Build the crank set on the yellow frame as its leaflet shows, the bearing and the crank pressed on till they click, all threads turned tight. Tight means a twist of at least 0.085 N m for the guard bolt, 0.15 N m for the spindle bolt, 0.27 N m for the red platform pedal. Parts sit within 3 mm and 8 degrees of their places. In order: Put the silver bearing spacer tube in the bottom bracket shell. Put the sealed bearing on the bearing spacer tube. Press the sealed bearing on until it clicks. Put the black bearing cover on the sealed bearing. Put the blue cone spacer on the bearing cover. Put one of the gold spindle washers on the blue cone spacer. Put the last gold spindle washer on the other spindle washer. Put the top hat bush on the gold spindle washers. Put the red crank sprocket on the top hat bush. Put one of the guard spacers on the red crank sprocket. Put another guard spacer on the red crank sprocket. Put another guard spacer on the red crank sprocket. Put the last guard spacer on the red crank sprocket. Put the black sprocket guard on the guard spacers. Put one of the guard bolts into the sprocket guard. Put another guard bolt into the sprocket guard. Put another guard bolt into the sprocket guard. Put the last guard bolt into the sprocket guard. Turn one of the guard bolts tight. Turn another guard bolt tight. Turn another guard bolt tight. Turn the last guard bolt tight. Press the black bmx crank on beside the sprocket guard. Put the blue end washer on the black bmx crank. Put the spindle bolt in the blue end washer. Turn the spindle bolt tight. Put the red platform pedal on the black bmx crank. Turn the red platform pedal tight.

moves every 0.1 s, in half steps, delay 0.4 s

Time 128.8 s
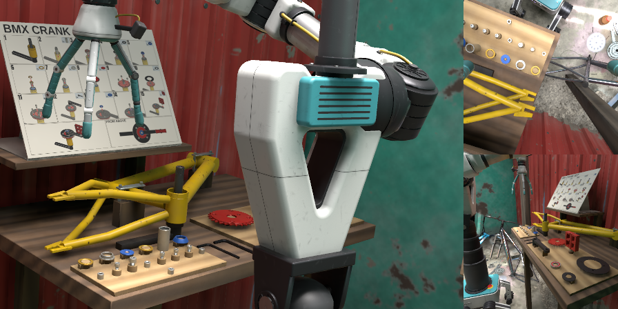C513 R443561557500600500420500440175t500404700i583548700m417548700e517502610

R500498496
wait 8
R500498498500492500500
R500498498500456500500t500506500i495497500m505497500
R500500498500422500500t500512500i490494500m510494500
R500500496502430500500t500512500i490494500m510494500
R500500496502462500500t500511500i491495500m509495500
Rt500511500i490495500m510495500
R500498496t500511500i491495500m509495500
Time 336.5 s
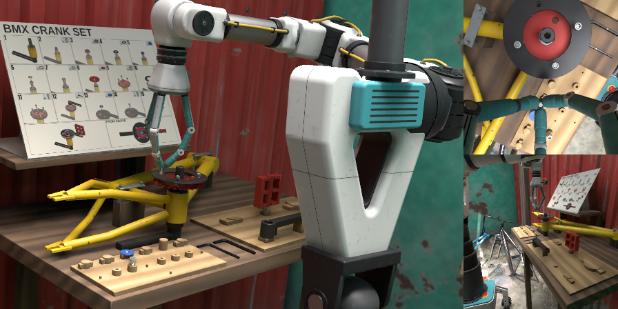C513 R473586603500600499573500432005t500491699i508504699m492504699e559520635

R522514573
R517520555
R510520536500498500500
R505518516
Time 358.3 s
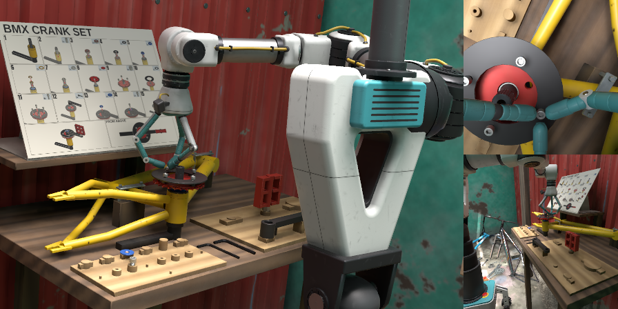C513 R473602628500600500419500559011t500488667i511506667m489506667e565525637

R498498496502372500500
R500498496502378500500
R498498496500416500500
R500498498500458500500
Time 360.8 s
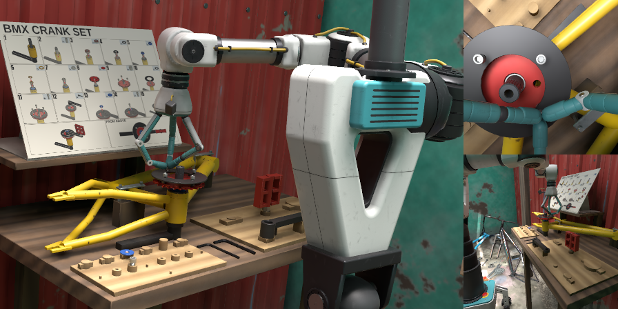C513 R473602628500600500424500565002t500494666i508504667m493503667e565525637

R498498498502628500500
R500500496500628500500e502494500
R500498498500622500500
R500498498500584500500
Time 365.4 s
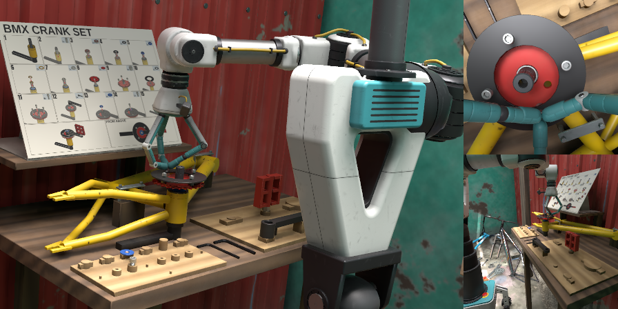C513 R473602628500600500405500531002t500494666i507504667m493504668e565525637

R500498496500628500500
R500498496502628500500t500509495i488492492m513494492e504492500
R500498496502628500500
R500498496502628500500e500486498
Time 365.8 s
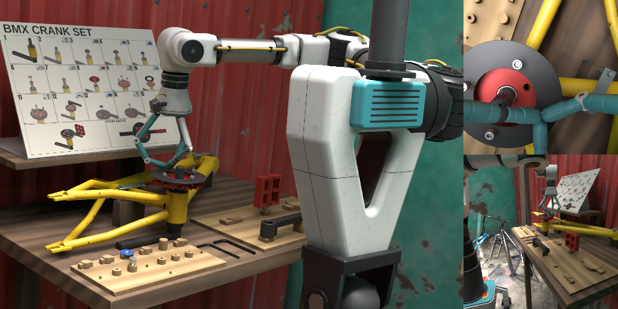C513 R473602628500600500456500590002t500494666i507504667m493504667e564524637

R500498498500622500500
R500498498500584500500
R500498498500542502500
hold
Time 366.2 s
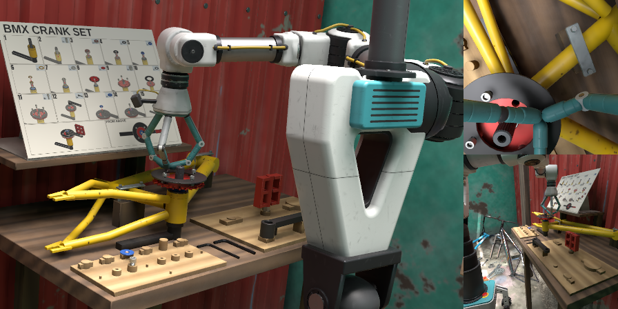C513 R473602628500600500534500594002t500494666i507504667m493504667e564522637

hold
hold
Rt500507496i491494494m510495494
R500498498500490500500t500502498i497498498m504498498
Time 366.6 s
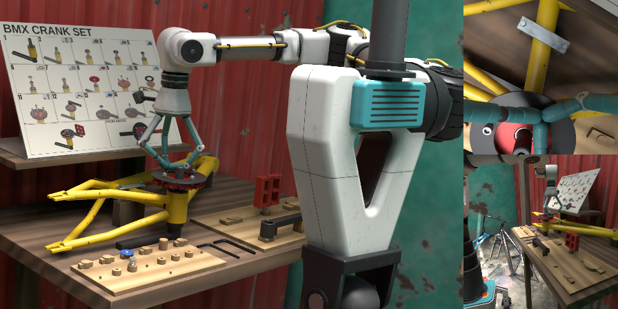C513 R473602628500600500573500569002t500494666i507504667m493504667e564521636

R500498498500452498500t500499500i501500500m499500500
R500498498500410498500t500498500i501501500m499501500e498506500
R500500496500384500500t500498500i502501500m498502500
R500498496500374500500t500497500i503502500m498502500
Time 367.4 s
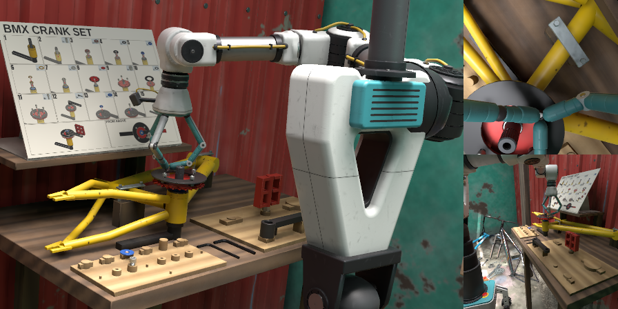C513 R473602628500600500527500596006t500492666i509505667m491505667e564522637

R500498498500372500500t500499501
R498498498500372500500
R498500498500370500500e498508500
R500500498500370500500
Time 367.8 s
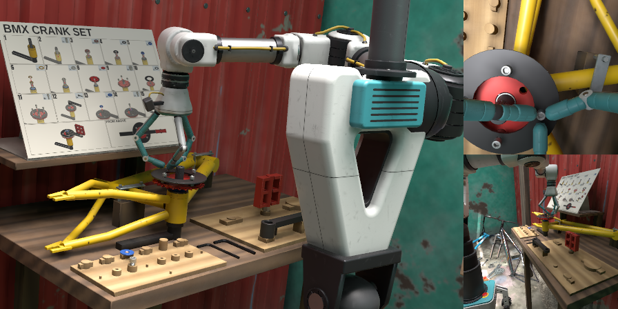C513 R473602628500600500449500586012t500488667i511506667m489506668e565524637

R500500496500370500500
R500500496500372500500e496506500
R500498498502372500500
R498498498502378500500
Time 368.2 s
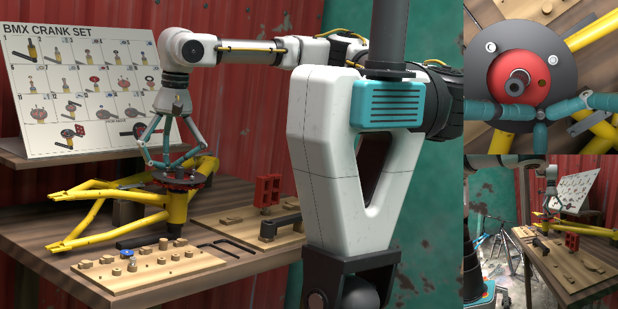C513 R473602628500600500401500512012t500488667i511506667m489506668e565526637

R500498496500416500500
R500498496500458500500
hold
hold
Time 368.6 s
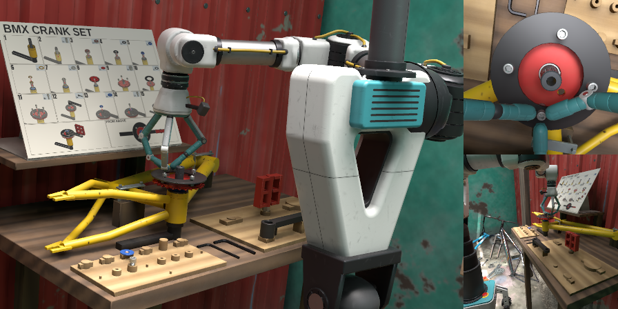C513 R473602628500600500416500445012t500488667i511506667m489506668e565527637

hold
R500498498500502498500t500503500i498499500m503499500
R500498498500504498500t500505500i496497500m505498500
R498498498500504500500t500505500
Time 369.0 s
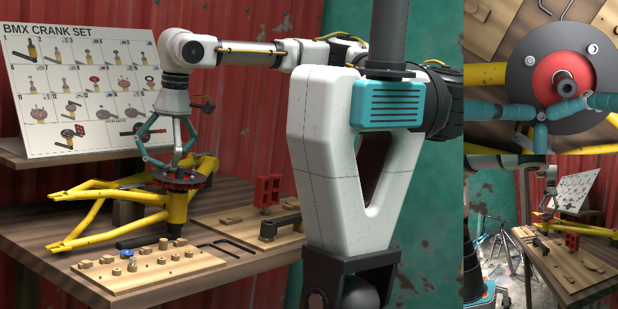C513 R473602628500600500435500424012t500488667i511506667m489506668e565528637

R500498496500512500500t500505500i500499500m504497500
R500498498502548500500t500501499i498499499m502499499
R502498498502588500500t500503497i495498497m505497496e502494500
R502500496502616500500i494497497
R502498496500626500500t500505498i493496497m507496496
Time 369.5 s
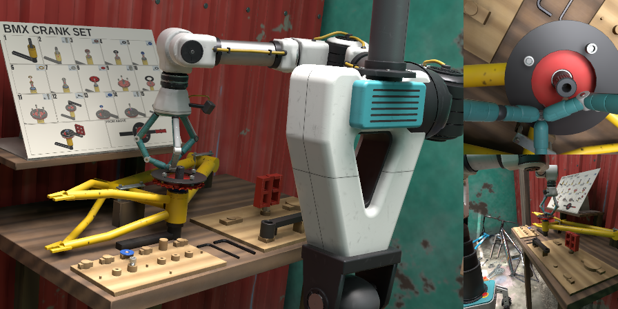C513 R473602628500600500433500426003t500493668i508504668m493504668e564528637

R500500498500628500500t500505498i492495496m508496496e502494500
R500500498500628500500t500506497m509495495
R500498496502628500500i491494494m510495494
R500498496502628502500t500507496i490494494e502494500
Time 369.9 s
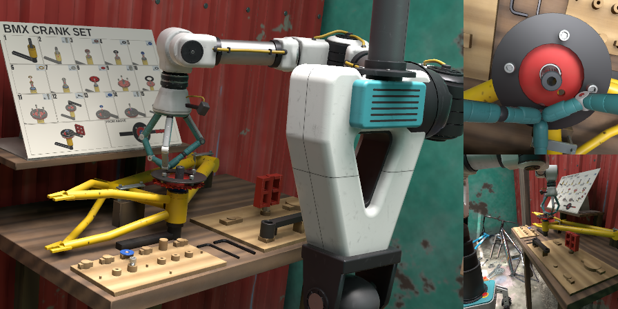C513 R473602628501600501404501471002t500494666i507504667m493504667e564527637

R500498496502628502500i489493493m511494493
R500498496500628502500t500508495m512494493
R500500496500630500500t500509495i488492492m513493492e502494500
R500500496500630500500
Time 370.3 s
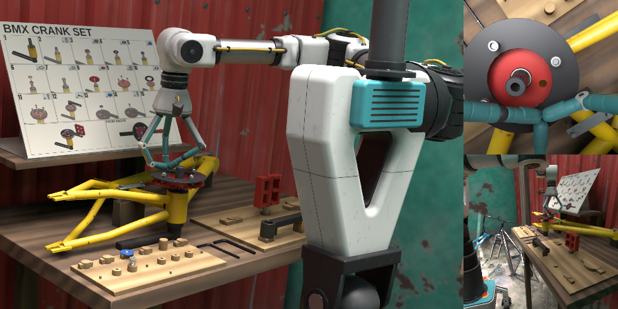C513 R473602628501600500413501549002t500494666i507504667m493504667e564525637

R500498496500628500500
R500498496502628500500e498490498
R500498498502628500500
R500498498502622500500
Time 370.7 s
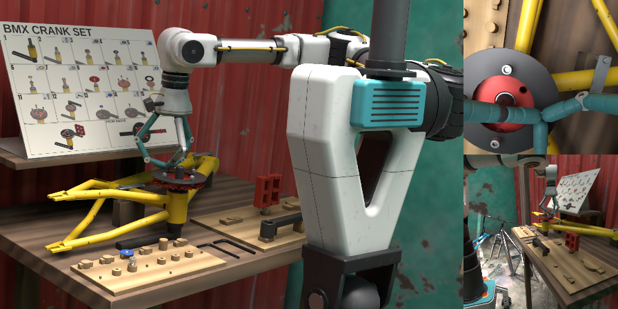C513 R473602628500600500465500594002t500494666i507504667m493504667e565524637

R500500498500584500500
R500498498500542500500
Rt500508496i489493493m511494494
Rt500506497i491494494m510496495
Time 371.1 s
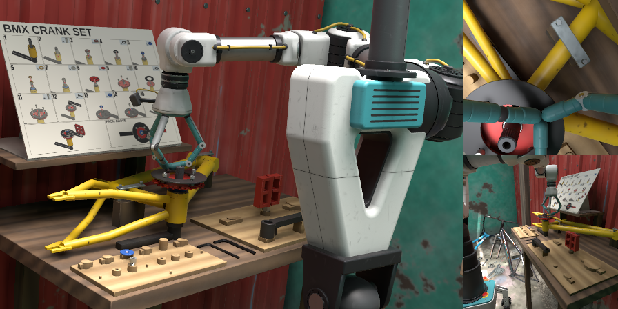C513 R473602628501600500544500590002t500494666i507504667m493504667e564522637

hold
Rt500505498i493495496m507497496
R498498498500498500500t500502499i498498499m503499499
R498498498500490500500t500499500i501500500m499500500
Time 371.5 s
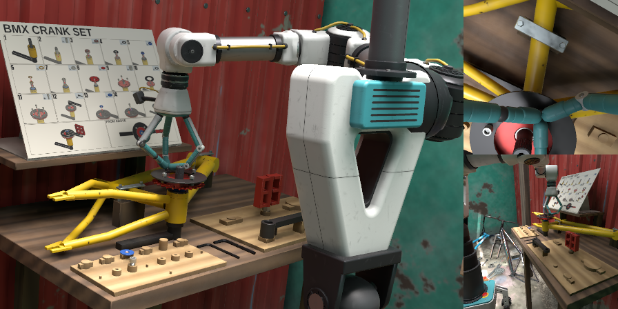C513 R473602628501600500574500567002t500494666i507504667m493504667e564522637

R500500496500452502500t500498500i501501500m499501500e500498500
R500500496500410502500t500497500i502501500m498501500
R500498496500382500500t500497500i503502500m497502500
R500498498500374500500t500497500m497502500
R500498498500372500500t500497500e500512502
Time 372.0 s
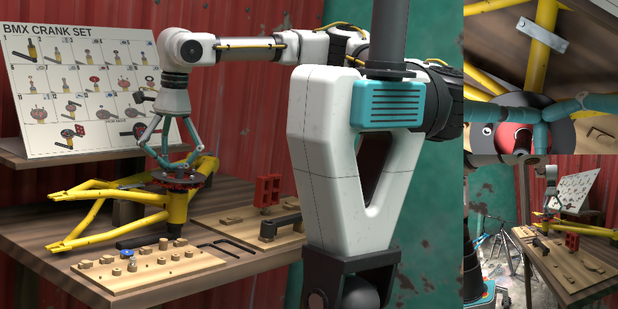C513 R473602628501600500567500574003t500493666i508504667m492504668e564522637

R500494498500372500500t500498501
R500492498502372502500
R500494498500370500500e502510502
R500498498500370500500
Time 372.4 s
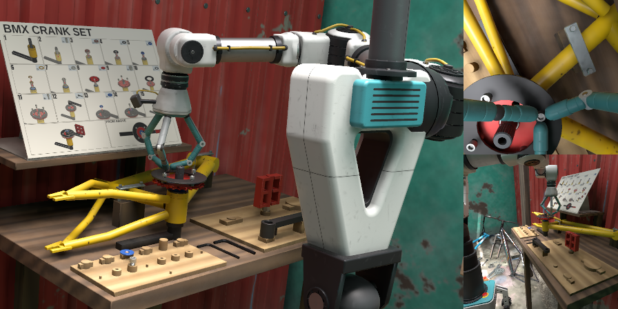C513 R473603628500600500507500600010t500489667i511506668m489506668e564523637

R500500498500370500500e498504500
R498502496500372500500
R500500496502372500500
R500502496502372500500
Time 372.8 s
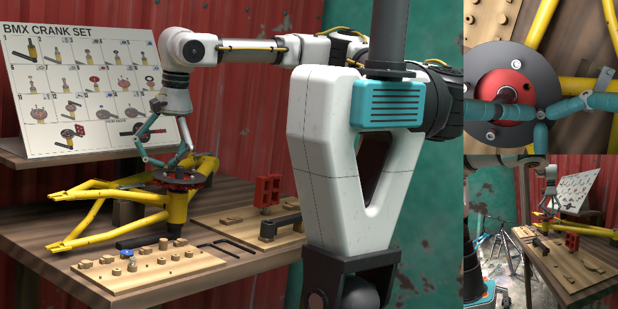C513 R473602628500600500425500567012t500488667i511506668m489507668e565525637

R500500498502370500500e502510502
R500498498500370498500
R498498498500378498500
R498498496500416500500
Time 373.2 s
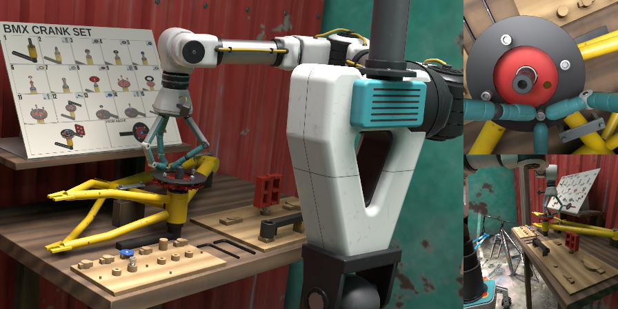C513 R473602628499600500400499492012t500488667i511506668m489507668e565527637

hold
R500498496502488500500
R500498498
hold
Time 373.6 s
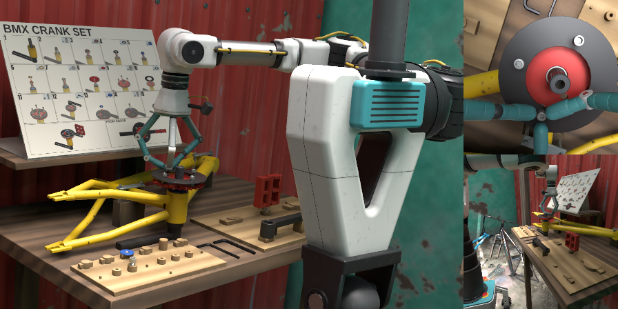C513 R473603628500600500427500432012t500488667i511506668m489507668e565528637

Rt500503500i498499500m503498500
R500496498500502500500t500505500i496497500m505497500
R500496496500504500500t500505500i496497500
Rt500505500i499500500m505497500
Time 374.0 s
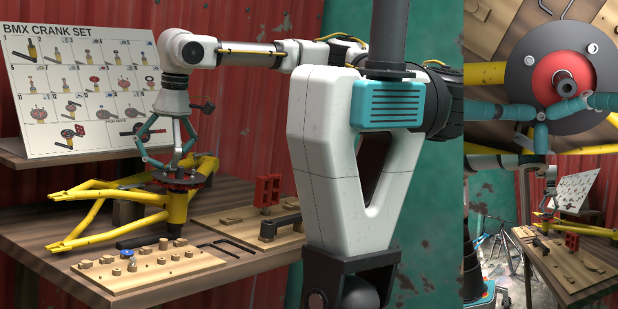C513 R473603628500600501435500424012t500488667i511506668m489507668e565528637

R500500496500510500500t500501499i498499498m502499498
R502500498500548500500t500502498i495497497m505497496e502494500
R502500498500588500500t500503497
R502498498500616500500t500505498i493496497m507496496
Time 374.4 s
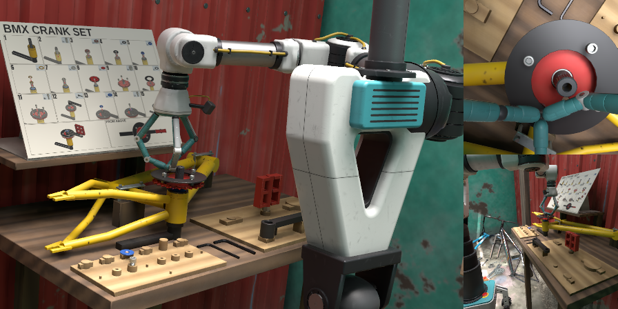C513 R473602628500600501434500425003t500494667i508504668m493504668e565528637

R502500496500626500500t500505497i492496496m508496495e500496500
R500500496500628500500t500506497m509495495
R500500496500628500500i491495495
R500498496500628500500t500507496i490494494m510494494e502494500
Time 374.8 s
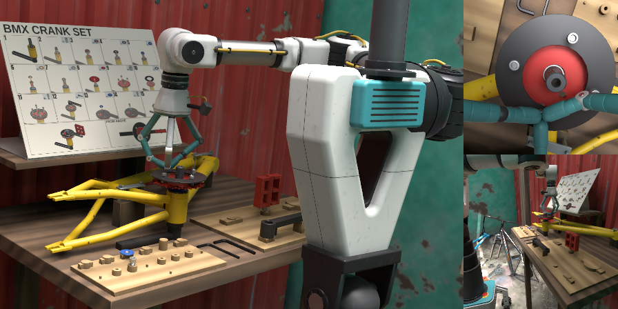C513 R473602628500600501412500452002t500494666i508504667m493504668e565527637

R500498496500628500500i489494494m511493493
R500498496500630500500
R500500496500630502500t500509495i488493492m512493492e502492500
R500500498500628500500i487493492m513492492
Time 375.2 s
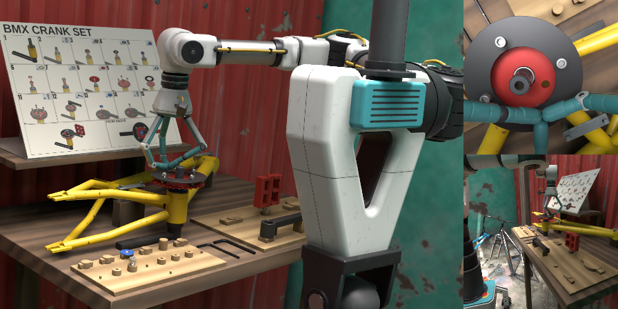C513 R473602628500600500408500539002t500494666i508504667m493504668e565526637

R500498498500628500500
R500498498502628500500e504494500
R500498496502628500500
R500498496502628500500e500488498
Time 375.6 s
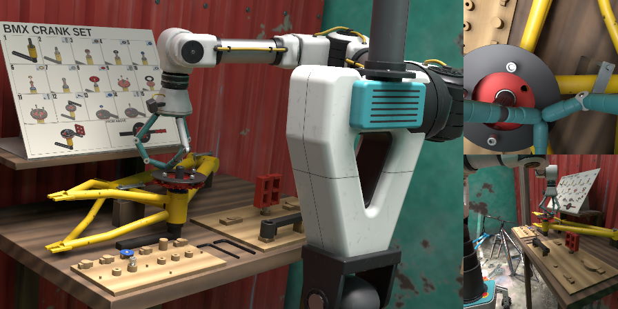C513 R473602628500600500456500590002t500494666i508504667m493504667e565525637

R500500496500622500500
R500500498500584500500
R500498498500542500500
hold
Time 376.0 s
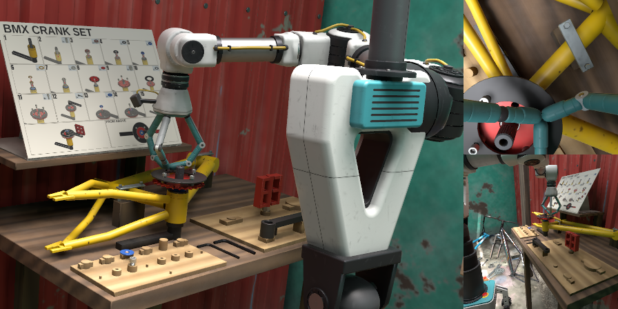C513 R473602628500600500543500590002t500494666i508504667m493504667e564522637

Rt500508496i488494493m511493493
Rt500506497i490495494m509494495
Rt500505498i493496496m507496496
R498500496500498500500t500502499i497499499m503498499
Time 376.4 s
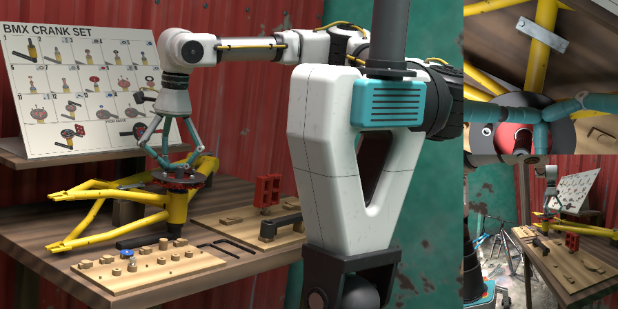C513 R473602628500600500573500568002t500494666i508504667m493504667e564522637

R498500496500490500500t500499500i501500500m499500500
R500500496500452500500t500498500i501501500m499501500
R500498496500412500500t500497500i502501500m498501500e504506502
R500498498500384502500t500497500i503502500m497502500
R500496498502374502500t500497500m497502500
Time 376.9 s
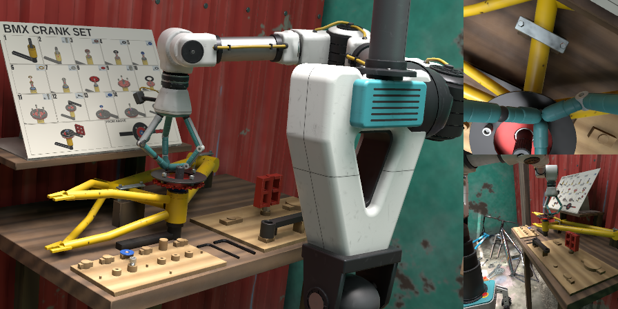C513 R473602628500600500572500569002t500494667i508504668m493504668e564522636

R500496498502372500500e502510502
R500494498502370500500t500498501
R500494498500370500500
R500496498500370500500e502508502
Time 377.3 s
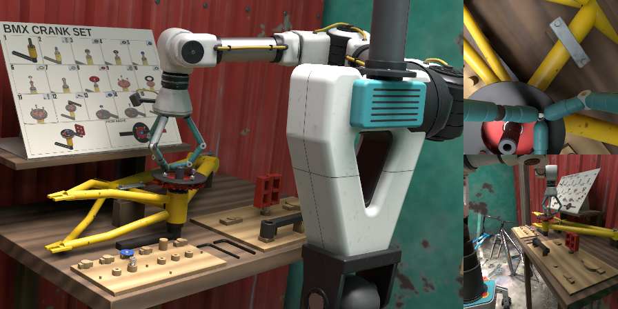C513 R473602628500600500527500596009t500490666i510506667m490506668e565523637

R500498498500372500500t500499500
R498498498502372500500
R498500496502372498500e498510500
R500500496500372498500
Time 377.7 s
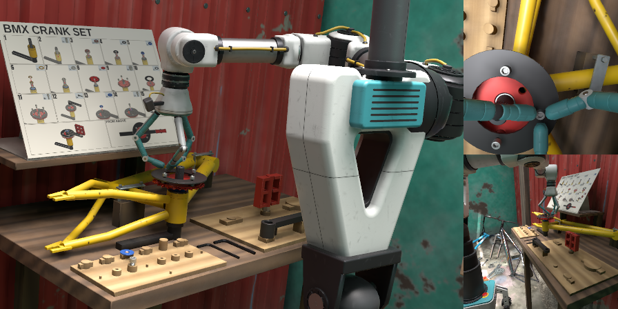C513 R473602628499600500449500586012t500488667i511506667m489507668e565524637

R500500498500370498500
R500500498500370500500e498508500
R500500498502370500500
R500498496502380500500
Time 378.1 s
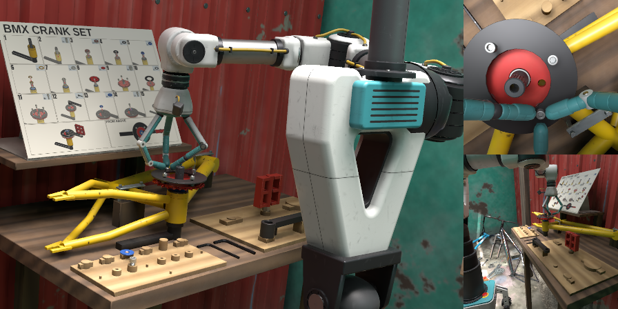C513 R473602628500600500401500513012t500487667i511506667m489507668e565526637

R500500496500416500500
hold
R500498498500488500500
hold
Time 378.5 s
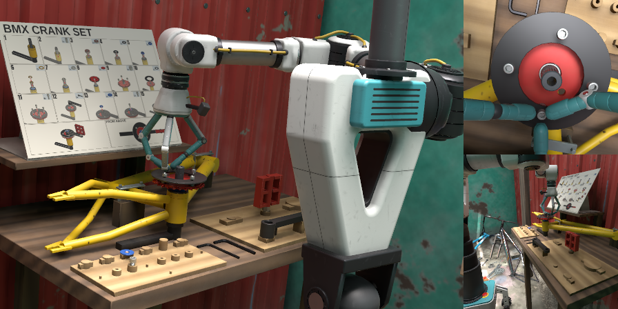C513 R473602628500600500417500445012t500487667i511506667m489507668e565527637

hold
R500498498500502500500t500503500i498499500m503498500
Rt500505500i496498500m504497500
R498498496500504500500t500505500i496498500m504497500
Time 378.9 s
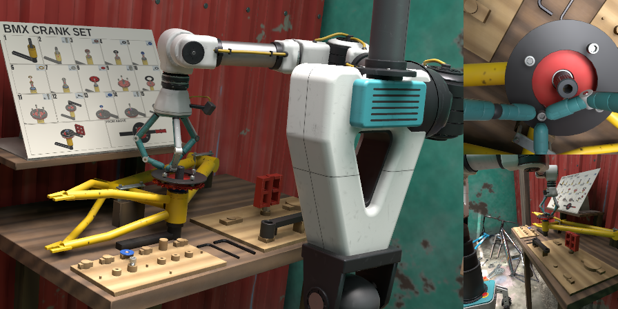C513 R473603628500600500435500424012t500487667i511506667m489507668e565528637

R500498496500512500500t500505500i499500500m505498500
R500498496500548500500t500501499i498499498m502499498e500494500
R500498498500588500500t500503498i495497497m505498497
R500498496500616500500t500502498
R500498498500626500500t500503498i494497497m506497496e500494500
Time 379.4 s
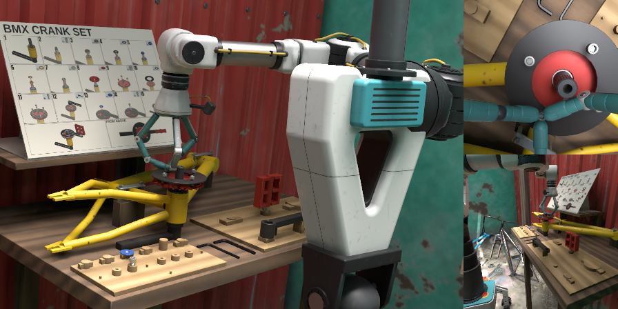C513 R473603628500600500433500426004t500492667i508505668m492504668e565528637

R500498498500628500500t500504498i493496497m507496496
R500498498500628500500t500505498i493496496m508496496
R500498496500628500500t500505497i492496495m508496495e502496500
R500498496500628500500t500506497i491495495m509496495
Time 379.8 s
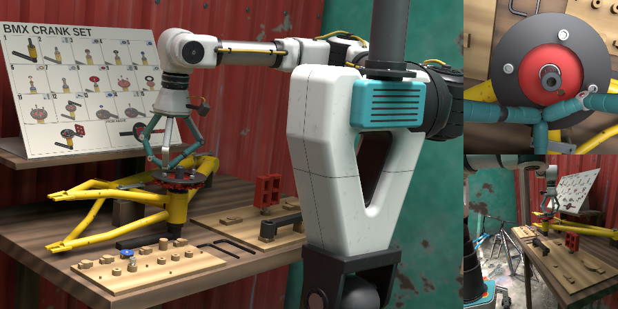C513 R473602628500600500404500471002t500494666i508504667m493504667e565527637

R500498496500628500500t500507496m510495494e498488498
R500498496500630500500i490494494m511495494
R500498496500630500500t500508495i489494493m512494493
R500498498500628500500
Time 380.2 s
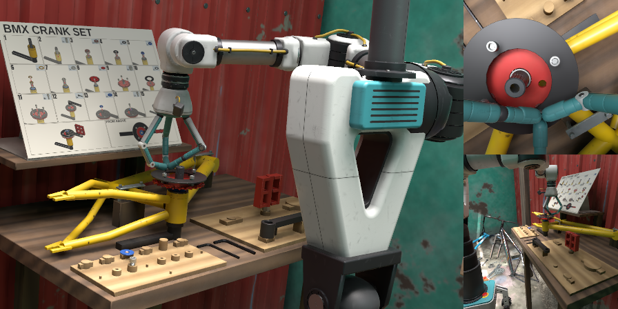C513 R473602628500600500413500549002t500494666i507504667m493504667e565526637

R500498498500628500500t500509495i488493492m513493492e502494500
R500498498500628500500
R500498498502628500500
R500498496502622500500e498490498
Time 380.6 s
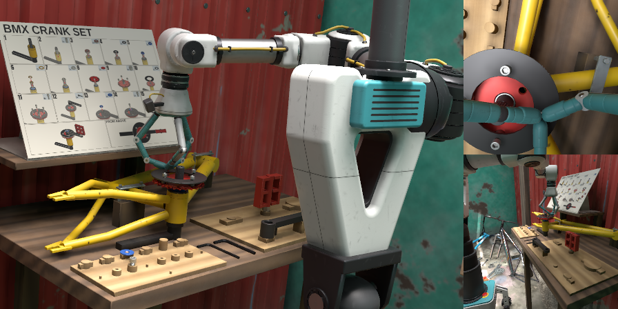C513 R473602628500600500465500594002t500494666i507504667m493504667e565524637

R500498496500584500500
R500498496500542500500
Rt500507495i490493493m511494493
Rt500506497i491494495m510496495
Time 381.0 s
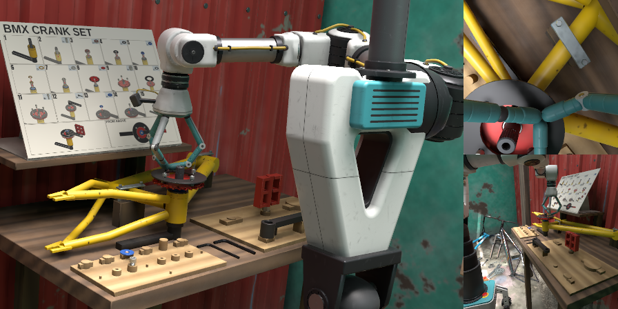C513 R473602628500600500552500585002t500494666i507504667m493504667e564522637

hold
Rt500504498i493496496m507497496
R500498498500498500500t500501499i498498499m503499499
R500498498500490500500t500499500i501500500m499500500
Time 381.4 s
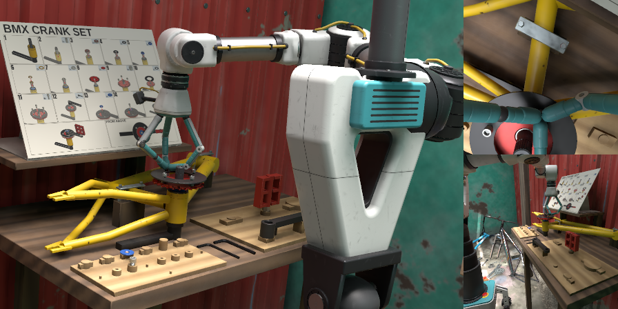C513 R473602628500600500574500568002t500494666i507504667m493504667e564522637

R500498498500452500500t500498500i501501500m499501500
R500498498500412500500t500498500i502501500m498501500
R500498498500384500500t500497500i503502500m497502500e502510502
R500498498500374500500t500497500m497502500
R500494498500372500500
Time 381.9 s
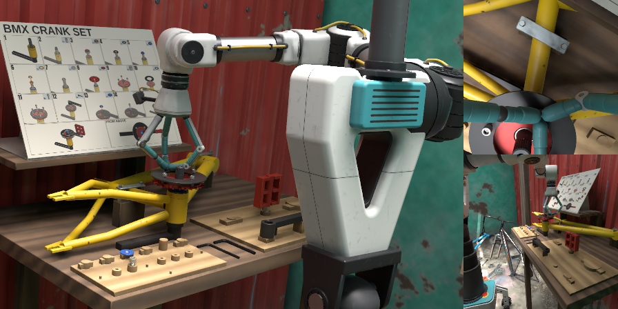C513 R473602628500600500566500575003t500493666i508504667m493504667e564522637

R500494496500370500500t500498501e504508502
R500494498500370500500
R500496498500370500500
R500498498500372500500e504508502
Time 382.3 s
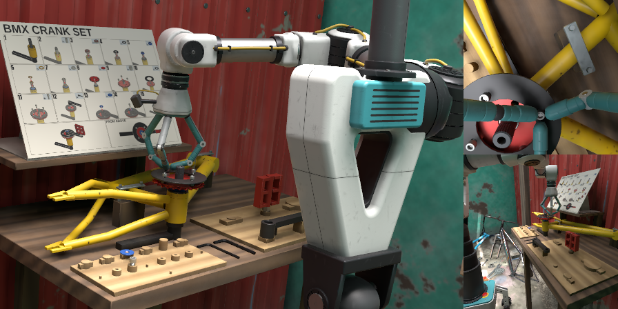C513 R473602628500600500507500600010t500489666i511506667m490506668e565523637

R498500498500372500500
R498500496502372500500
R498500496502372500500e498508500
R500502496500370500500
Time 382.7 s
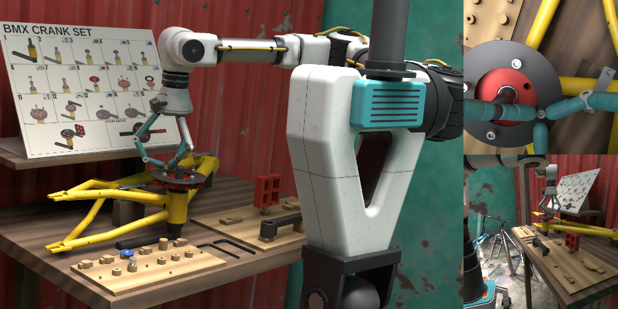C513 R473602628500600500433500574012t500488667i511506667m489506668e565525637

R500500498500370500500
R500500498500372500500
R500500498502380500500e498504500
R500498496502416500500
